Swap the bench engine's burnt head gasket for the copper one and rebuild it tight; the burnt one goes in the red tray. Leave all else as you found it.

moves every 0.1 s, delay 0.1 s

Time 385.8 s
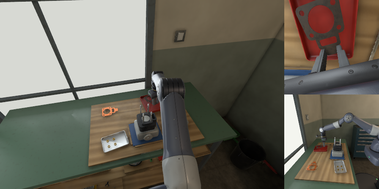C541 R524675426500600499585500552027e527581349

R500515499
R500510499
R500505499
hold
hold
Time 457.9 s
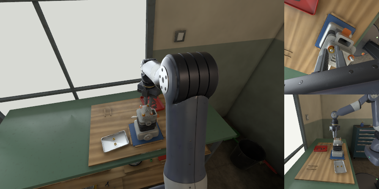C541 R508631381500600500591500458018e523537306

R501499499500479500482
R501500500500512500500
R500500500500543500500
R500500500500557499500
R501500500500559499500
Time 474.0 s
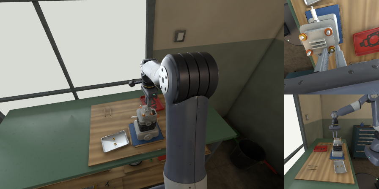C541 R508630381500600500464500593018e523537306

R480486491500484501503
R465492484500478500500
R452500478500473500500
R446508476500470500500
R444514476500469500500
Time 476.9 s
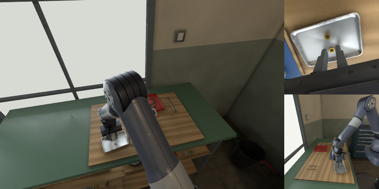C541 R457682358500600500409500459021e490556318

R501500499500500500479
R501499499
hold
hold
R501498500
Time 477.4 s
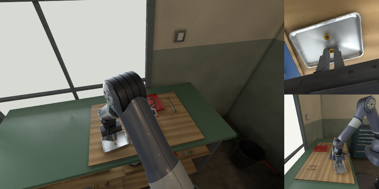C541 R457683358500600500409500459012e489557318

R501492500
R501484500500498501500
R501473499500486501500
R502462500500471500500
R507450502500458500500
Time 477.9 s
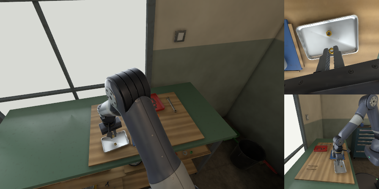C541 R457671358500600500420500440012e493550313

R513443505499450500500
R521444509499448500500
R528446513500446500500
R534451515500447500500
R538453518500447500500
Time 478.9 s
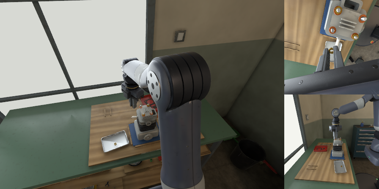C541 R493627376499600499584500446012e519536302

R520504509500478500500
R510503504501488499500
hold
hold
R500500499
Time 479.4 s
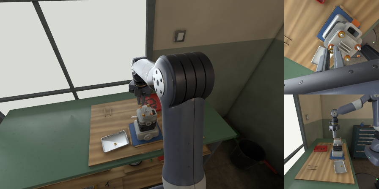C541 R498628379500600500593500464012e520536304

hold
hold
R500500499
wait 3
R501501499
R501502500
R501504500
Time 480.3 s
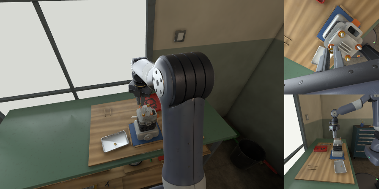C541 R498628379500600500593500464012e520536304

R501504500
R500505499
R500505499
R501504499
R501501499
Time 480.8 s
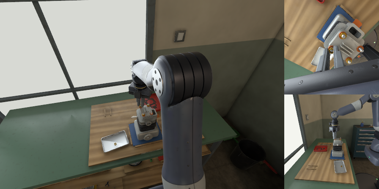C541 R498631379500600500593500464012e520537305

hold
hold
R501501499499525500500
R501501499500550500500
R501501499500558500500
R501501499500559500500
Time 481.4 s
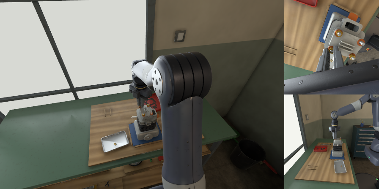C541 R498631379500600500574500433012e520537305

R501501499500560500500
R501501499500561500500
R501501499500560499500
R501501499500560499500
R501501499500559500500
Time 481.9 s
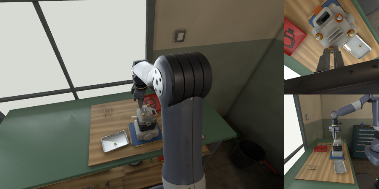C541 R498631379500600500472500404012e520537305

R501501499500559500500
R501501499500560499500
R501501499500560499500
R501501499500559499500
R501501499500560499500
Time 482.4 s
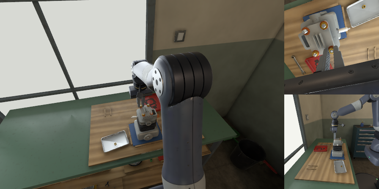C541 R498631379500600500400500495012e520537305

R501501499501560500500
R501501499501559500500
R501501499500560500500
R501501499500559500500
R501501499500559499500
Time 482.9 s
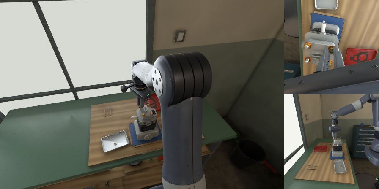C541 R498631379500600500452500588012e520537305

R501500499500560499500
R501500499500560500500
R501500499500557500500
R501500499500547499500
R501500499500529500510
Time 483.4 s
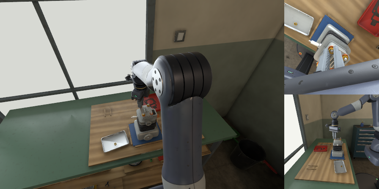C541 R498631379500600500556500583012e520537305

R501500499500492500506
R501498499500459500500
R501495499500443500500
R501493500500441500500
R501494500500441501500
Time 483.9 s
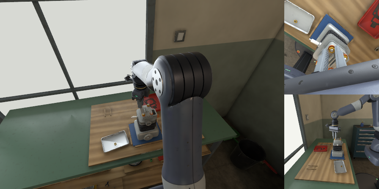C541 R498631378500600500523500597018e520536305

R501496500500440501500
R501498499500440500500
R500499499500440500500
R500500499499441500500
R501500500499442500500
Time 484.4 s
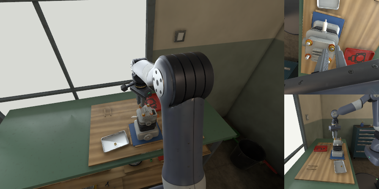C541 R498629379500600501422500562018e520536304

R501499500500441501500
R501500499500440501500
R501502499500441500500
R500505499500441500500
R500505499499441500500
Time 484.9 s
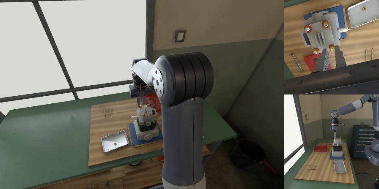C541 R498629379500600500410500457018e520536304

R501504499499441500500
R501502500500441501500
R501500500500443501500
R501499499500458500500
R500500499500474500500
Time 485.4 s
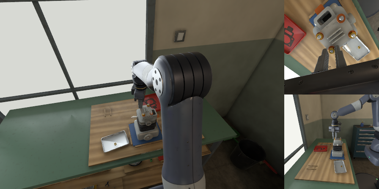C541 R498631379500600500498500400018e520537305

R500500499500487500500
hold
hold
R501499499500526500482
R501499500500550500500
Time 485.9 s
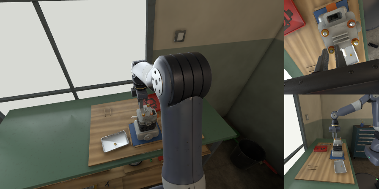C541 R498631379500600500518500402018e520537305

R501499500501558500500
R501500499501560500500
R501500499500559500500
R501500499500558500500
R501500499500560499500
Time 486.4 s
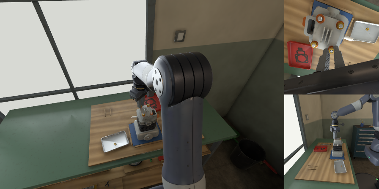C541 R498631379500600500428500431014e520537305

R501500499500560499500
R501500499500558500500
R501500499500559500500
R501500497500560500500
R500500498500559500500
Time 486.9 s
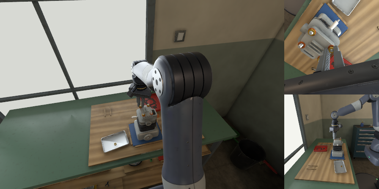C541 R498631379500600501411500546012e520537305

R500500498499559500500
R500500498500558500500
R500500498500559500500
R500500499500559500500
R499500499500560500500
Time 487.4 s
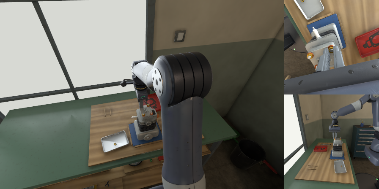C541 R498632379500600500502500600012e520537305

R499500499500557500500
R500500500500542500500
R500499500500523500510
R500499500500488500506
R500498500500456500500
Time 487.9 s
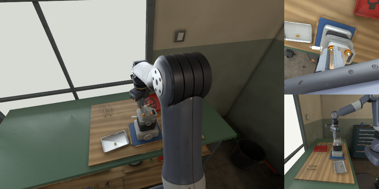C541 R498631379500600500569500572017e520537305

R500496500500443500500
R501494499500442500500
R501494499500442501500
R501496500500440501500
R501498500500441500500
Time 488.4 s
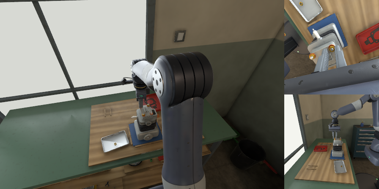C541 R498630378500600500478500598018e520536304

R501499499500441500500
R500499499499441500500
R501499500499441501500
R501500500500441501500
R501500499500441500500
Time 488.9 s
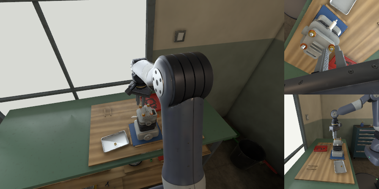C541 R498629379500600500403500523018e520536304

R500502499500441500500
R500504499500441501500
R501505499500441501500
R501504499500441500500
R501502499500440500500
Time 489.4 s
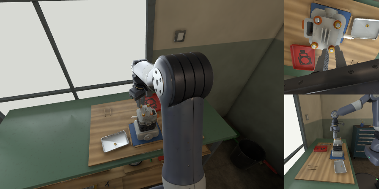C541 R498631379499600500446500416018e520537305

R500501499500444500500
R501500500500457500500
R501500500500477500482
R501499499500512500500
R500499499500544500500
